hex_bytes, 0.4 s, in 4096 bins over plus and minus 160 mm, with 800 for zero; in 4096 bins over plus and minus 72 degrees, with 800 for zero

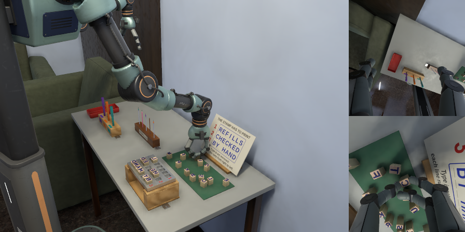R 96 701 1044, 0 100 0, 98 0 21, 2, tips 0 -20 145, 12 12 145, -12 -12 128. L -242 358 1582, 0 100 0, 78 0 -62, 126, tips 0 75 145, 12 -74 147, -12 -74 147. Base. Camera 733, 0 44 90, 100 1 0

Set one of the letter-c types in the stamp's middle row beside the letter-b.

7E17E56B9800800800FFA800800800800800800800800800800800800800800800000800800800800800800800800800800800800
